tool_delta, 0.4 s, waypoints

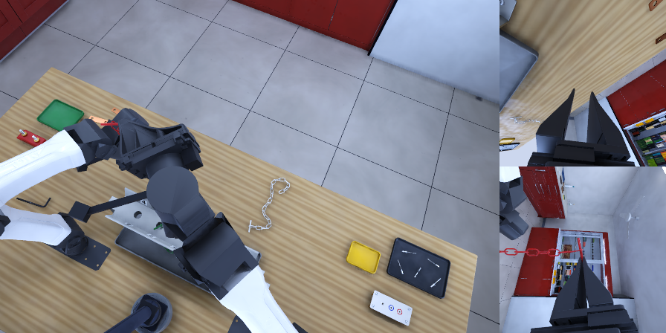R -170 445 282, -37 -2 93, -24 -96 -12, 2. L -280 856 434, 24 91 33, -17 -30 94, 27. Camera 1788, 5 90 44, 100 -6 0

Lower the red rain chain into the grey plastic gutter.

R546518498494508494498 L500500500500500500500
